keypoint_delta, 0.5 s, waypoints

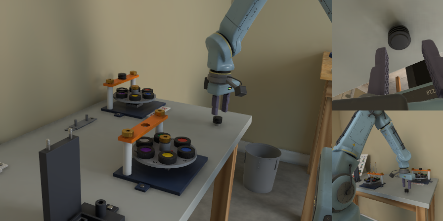R 165 316 955, 0 100 1, 72 0 69, 37. Base. Camera 367, 2 32 95, 100 -5 0

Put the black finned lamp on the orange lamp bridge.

R498526501500501500500501500 B500500500
